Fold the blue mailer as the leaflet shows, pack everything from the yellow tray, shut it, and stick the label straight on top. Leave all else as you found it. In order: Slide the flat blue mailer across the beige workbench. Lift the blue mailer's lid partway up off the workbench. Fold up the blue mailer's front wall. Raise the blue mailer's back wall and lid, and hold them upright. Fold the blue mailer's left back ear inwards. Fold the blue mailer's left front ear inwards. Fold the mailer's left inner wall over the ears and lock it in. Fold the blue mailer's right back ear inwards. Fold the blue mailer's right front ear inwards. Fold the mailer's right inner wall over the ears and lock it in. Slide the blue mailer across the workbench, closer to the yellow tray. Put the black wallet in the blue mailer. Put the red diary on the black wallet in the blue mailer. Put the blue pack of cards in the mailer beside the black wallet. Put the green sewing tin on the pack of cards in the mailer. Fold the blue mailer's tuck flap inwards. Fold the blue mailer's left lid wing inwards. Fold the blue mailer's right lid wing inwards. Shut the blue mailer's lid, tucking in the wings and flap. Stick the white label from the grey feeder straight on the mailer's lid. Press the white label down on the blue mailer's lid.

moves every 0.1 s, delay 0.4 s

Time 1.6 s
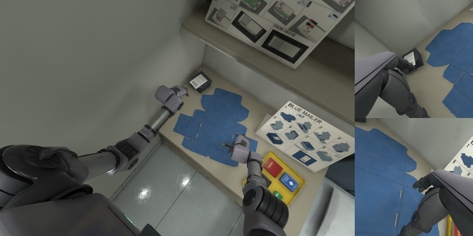C569 R589736298500600500563500578096t515488623i526605624m505606625r484606622l460602603e561624229 L505705357500600500437500422096t515512623i526395624m505394625r484394622l460398603e450648268 E539569

R503498503502500499500
R509493508505500497500
R515487515509500495500
R520481521513499493500e501501499
R523474527517498492500e501501498
R524467531520496491500e501501497
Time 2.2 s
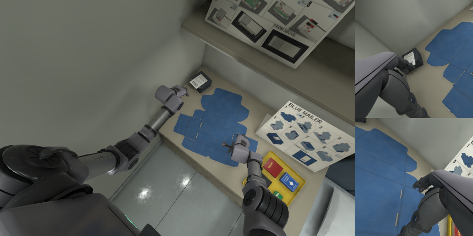C569 R589736298501600501563499578096t515488623i526605624m505606625r484606622l460602603e561624229 L505705357500600500437500422096t515512623i526395624m505394625r484394622l460398603e450648268 E539569

R522460533523494492500
R518455534525490493500
R512452532524486495500
R505449530523481497500e501504495
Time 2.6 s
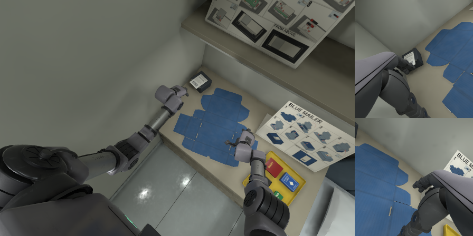C569 R597728307510598518561480577096t515488623i526605624m505606625r484606622l460602603e562624228 L505705357500600500437500422096t515512623i526395624m505394625r484394622l460398603e450648268 E539569

R499451522519478500500e501504494
R492457513514476502500e501505493
R489462505508474504500e503503494
R488470497500474505500
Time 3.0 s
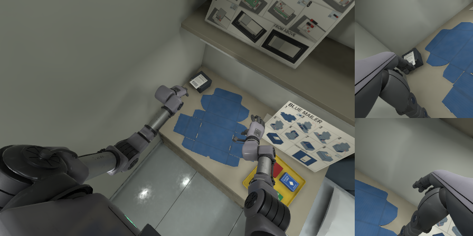C569 R604710322514585551547449572096t515488623i526605624m505606625r484606622l460602603e563625227 L505705357500600500437500422096t515512623i526395624m505394625r484394622l460398603e450648268 E539569

R490479488493476506500
R494486481487479506500
R500490475483483505500
R505493472479488504500
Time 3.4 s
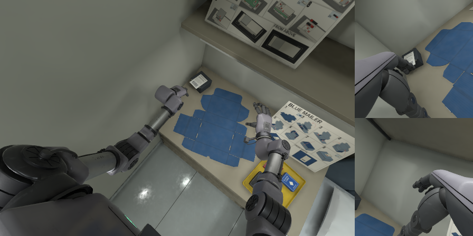C569 R602693329496573568527435571096t515488623i526605624m505606625r484606622l460602603e564626225 L505705357500600500437500422096t515512623i526395624m505394625r484394622l460398603e450649268 E539569

R508496470477493503500
R511496472478497502500
R512495474480499501500
R512495477483501501500
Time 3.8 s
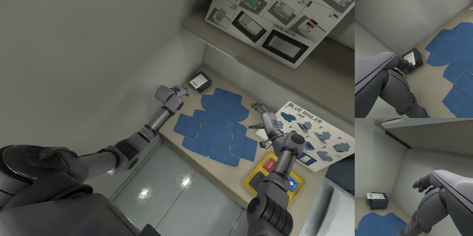C569 R598685322468580550504448585096t515488623i526605624m505606625r484606622l460602603e565627222 L505705357500600500437500422096t515512623i526395624m505394625r484394622l460398603e450648268 E539569

R510496482486502500500
R508498487490502500500
R504498494495501500500
hold
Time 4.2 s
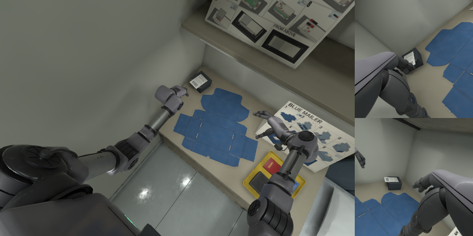C569 R601683309463590522500476597096t515488623i526605624m505606625r484606622l460602603e565628221 L505705357500600500437500422096t515512623i526395624m505394625r484394622l460398603e450648268 E539569

hold
hold
R500500500
hold
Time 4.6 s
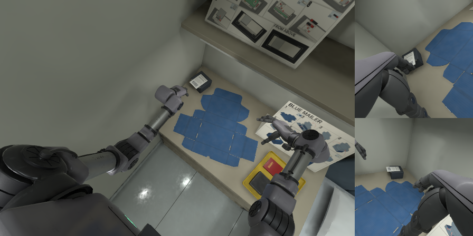C569 R605682302463592509503491600096t515488623i526605624m505606625r484606622l460602603e566628220 L505705357500600500437500422096t515512623i526395624m505394625r484394622l460398603e450648268 E539569

R500498500 L504492495499502496500
R500495500 L509482489498504491500
R500491500 L512474485498506488500
R500490500 L515469483497507486500
R500488500 L516468481496508485500
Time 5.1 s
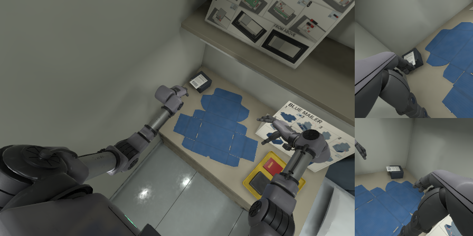C569 R605682302463592509502491600096t515488623i526605624m505606625r484606622l460602603e566628220 L505705357500600500437500422096t515512623i526395624m505394625r484394622l460398603e450648268 E539569

R500488500 L516468481496508484500
R500487500500501500500 L516469481496508484500
R500488500 L516468482496508484500
R500489500 L516468481496508484500
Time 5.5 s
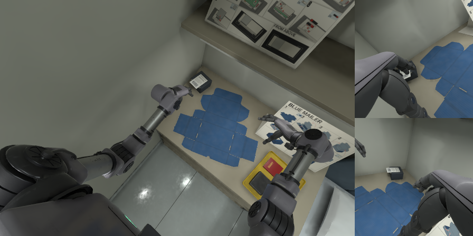C569 R605678302463592509502491600096t515488623i526605624m505606625r484606622l460602603e566628220 L511694350517598496431509428096t515512623i526395624m505394625r484394622l460398603e446650265 E539569

R500490500 L516468481497508484500
R500491500 L515471483497507485500
R500492500 L514475486497506486500
R500495500 L509484491497504491500
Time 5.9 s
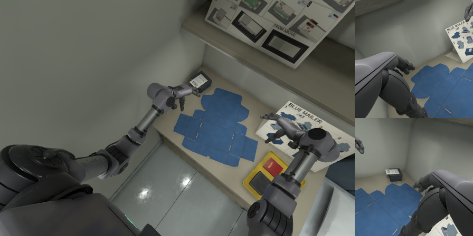C569 R605673303463592510503491600096t515488623i526605624m505606625r484606622l460602603e565629219 L518681342537592488427521435096t515512623i526395624m505394625r484394622l460398603e441650264 E539569

L504492495
L501498499499501499500
L500500500
hold
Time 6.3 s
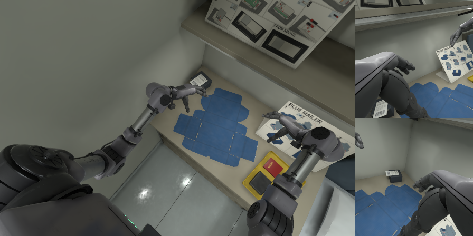C569 R605670303463592510503491600096t515488623i526605624m505606625r484606622l460602603e565629219 L525669335553582481427534441096t515512623i526395624m505394625r484394622l460398603e437650264 E539569

hold
Lt509495502i500496498m500499500
Lt540471500i501488494m500489498r500495499l500499499
Lt559440485i503472483m500473493r499485494l499495497
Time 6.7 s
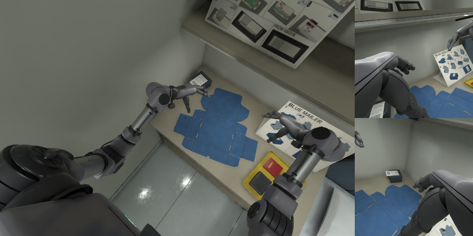C569 R605669302463592510503491600096t515488623i526605624m505606625r484606622l460602603e565629219 L525668334554581479426534442096t515512623i526395624m505394625r484394622l460398603e436650265 E539569

Lt549415465i504464474m500465486r498476488l497487490
Lt507411452i503471476m500470483r497473484l496482484
Lt482438464i502487487r498482488
Lt483472483m500491492r499489491l498490489
Lt489493498i499504504m500499499l499496495
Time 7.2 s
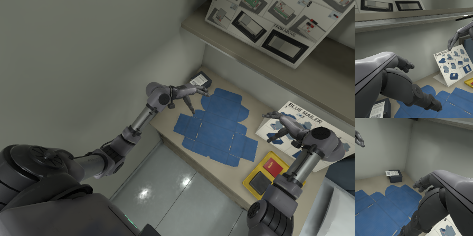C569 R605669302463592510503491600096t515488623i526605624m505606625r484606622l460602603e565629219 L525668334554581479426534441089t553487623i527385620m505382624r483388620l460398603e436650265 E539569

Lt496509508i497527520m500523514r501512508l500500499
Lt490522513i494558527m500577513r505555518l506528514
Lt480536511i492578517m500599477r508591494l514566505
Lt468545500i494565504m500576457r507583455l515575476
